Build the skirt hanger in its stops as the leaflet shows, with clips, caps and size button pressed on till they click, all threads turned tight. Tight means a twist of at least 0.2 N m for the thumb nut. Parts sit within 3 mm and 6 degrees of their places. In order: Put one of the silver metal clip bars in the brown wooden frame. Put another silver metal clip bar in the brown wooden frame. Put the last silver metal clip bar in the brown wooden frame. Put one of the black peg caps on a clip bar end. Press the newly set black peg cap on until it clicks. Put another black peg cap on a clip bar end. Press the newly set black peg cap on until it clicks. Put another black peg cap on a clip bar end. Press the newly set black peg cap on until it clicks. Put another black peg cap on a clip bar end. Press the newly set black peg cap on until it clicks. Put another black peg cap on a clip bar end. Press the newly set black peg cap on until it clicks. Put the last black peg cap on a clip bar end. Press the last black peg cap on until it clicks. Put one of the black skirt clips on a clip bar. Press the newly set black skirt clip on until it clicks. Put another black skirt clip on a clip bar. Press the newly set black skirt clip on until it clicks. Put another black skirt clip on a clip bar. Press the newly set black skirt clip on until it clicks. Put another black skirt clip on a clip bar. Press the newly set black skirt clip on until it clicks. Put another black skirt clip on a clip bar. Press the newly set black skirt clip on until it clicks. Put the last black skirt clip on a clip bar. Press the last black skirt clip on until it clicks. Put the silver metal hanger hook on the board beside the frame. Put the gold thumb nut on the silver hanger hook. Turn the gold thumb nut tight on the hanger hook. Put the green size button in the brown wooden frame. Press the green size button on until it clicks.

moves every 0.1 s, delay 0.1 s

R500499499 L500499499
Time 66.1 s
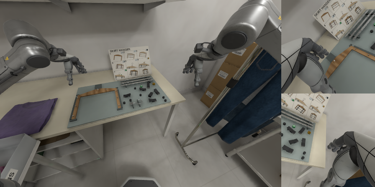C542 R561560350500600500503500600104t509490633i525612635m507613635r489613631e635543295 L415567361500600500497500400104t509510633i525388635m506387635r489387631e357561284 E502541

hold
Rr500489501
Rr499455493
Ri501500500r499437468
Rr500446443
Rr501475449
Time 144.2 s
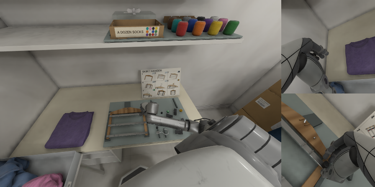C546 R508682367500600500465500594026t515530634i526572635m507571635r489545564e596627303 L349590273500600500548500412104t509510633i525388635m506387635r489387631e360573168 E471546

R501487500i500499500
R505485496r500499503
R513492488
R515502486r500500501
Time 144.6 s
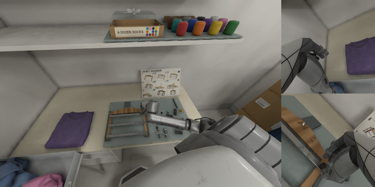C546 R508678367500600500465500594026t515530634i526572635m507572635r489544570e597626304 L349591273500600500548500412104t509510633i525388635m506387635r489387631e360573168 E471546

R509511490
R503515495
R502517496
R503518495
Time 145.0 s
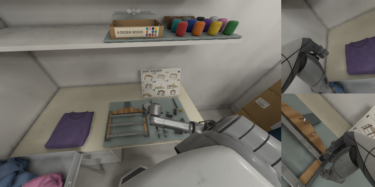C546 R512679364499600502465498594025t515530634i525571635m507572635r489544571e600626300 L349590273500600500548500412104t509510633i525388635m506387635r489387631e360573169 E471546

hold
Ri501501502
R503517496
hold
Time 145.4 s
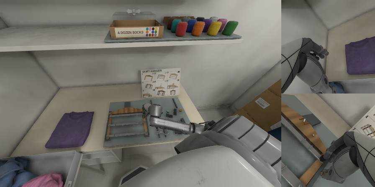C546 R512680364498600504465496594026t515530634i525571634m507572635r489544571e601627299 L349591274500600500548500412104t509510633i525388635m506387635r489387631e360573169 E471546

R503510497
R502497499e501495510
R507490502i501502502e506490512
R517488505i501500501
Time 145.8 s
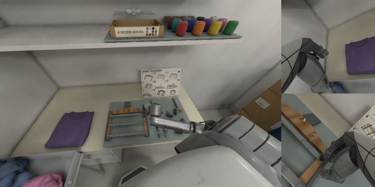C546 R512678363499600501465499594026t515530634i526572636m507572635r489544571e601626299 L349591273500600500548500412104t509510633i525388635m506387635r489387631e360573169 E471546

R531491506i500499499
R542495506
R549499507i499499499
R551500509e534470491
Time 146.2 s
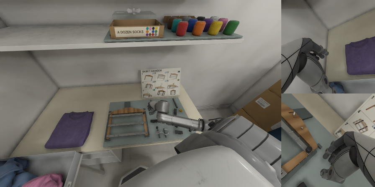C546 R526675366500600500465500594026t515530634i526572635m507572635r489544571e611618299 L349590273500600500548500412104t509510633i525388635m506387635r489387631e360573168 E471546

R549501509e531470492
R542501507e524475492
R532503505e516484493
R521507502e508493494
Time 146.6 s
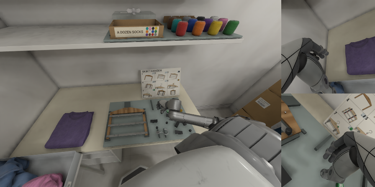C546 R545676370500600500465500594026t515530634i525571635m507572635r489544571e623606295 L349590273500600500548500412104t509510633i525388635m506387635r489387631e359573168 E471546

R511508501
R504504500
hold
hold
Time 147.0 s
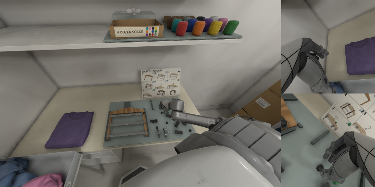C546 R550678370500600500465500594026t515530634i525571635m507572635r489544571e626604293 L349590273500600500548500412104t509510633i525388635m506387635r489387631e359573168 E471546

hold
R500509499t500503500i500496500m500497500
R500518500t501504500i500495500m500496500
R500518500i500495500m500496500
R500513499t501504500i500494500m500495500
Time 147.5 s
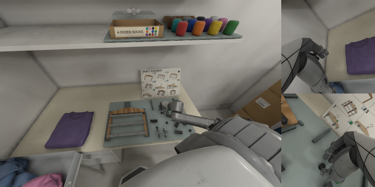C546 R550682370500600500465500594021t515532634i526568636m507569635r489544571e624607292 L349590273500600500548500412104t509510633i525388635m506387635r489387631e359573168 E471546

R501507499i500495500m500495500
Rt500503500i500494500m500495500
Rt500499500m500495500
Rt500502499i500498499m500499499
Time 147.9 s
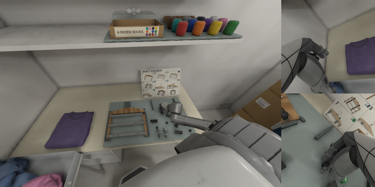C546 R550686370500600500465500594013t516535634i526563636m507564635r489544571e623609291 L349590273500600500548500412104t509510633i525388635m506387635r489387631e360573168 E471546

Rt501509497i499497498m500498498r500500498
Rt502515496i499496498m500497498r500500497
R500498499t501515496i499494498m500495498r500500497
R500492499t501513497r500500497
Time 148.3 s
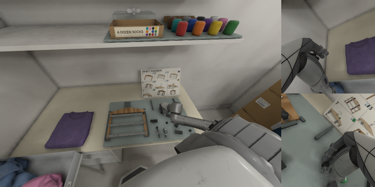C546 R550686370500600500465500594010t516536633i526562635m507563635r489544569e623609291 L349590273500600500548500412104t509510633i525388635m506387635r489387631e360573168 E471546

R499485500t501512496i498492497m500493497r500500497
R494479499t501511496r500500497
R485476498t501512496r500501497
R469482497t501512496r500501497
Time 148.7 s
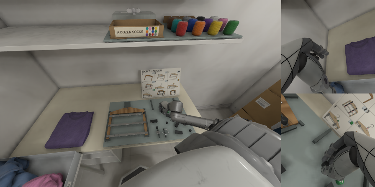C546 R548680370500600500465500594010t516537634i526562635m507563635r489544566e624607293 L349590273500600500548500412104t509510633i525388635m506387635r489387631e359573168 E471546

R456491496t501512497r500501497e476519517
R449496495t501512497r500501497e469525517
R447498495t501513497i499493498e464527516
R448499495t501513496m499494498r500501498e461527515
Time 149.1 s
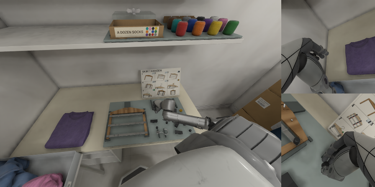C546 R531676369500600500465500594010t516536634i526562635m507563635r489545562e615614299 L349590273500600500548500412104t509510633i525388635m506387635r489387631e360573168 E471546

R448499495t501513496r500501499e460525514
R448500494t501513496e458524513
R449500495t501512496m500494497e456521513
R448499495t501512496e455518512
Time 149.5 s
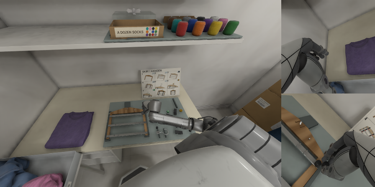C546 R508676367500600500465500594009t516537634i526562636m506563635r489546560e598625305 L349591273500600500548500412104t509510633i525388635m506387635r489387631e360573168 E471546

R448499495t501512496e453516511
R449499495t501512496e453514510
R449499495t501512496e452511509
R449499495t501512496e452508508
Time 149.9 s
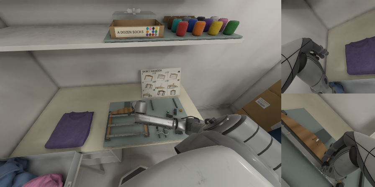C546 R486676365501600500465500594009t516537634i526561636m507563635r489546560e578632310 L349591273500600500548500412104t509510633i525388635m506387635r489387631e360573168 E471546

R449499495t501512496e451505507
R449499495t501512496e451503507
R449499495t501512496e451500506
R448499495t501512496
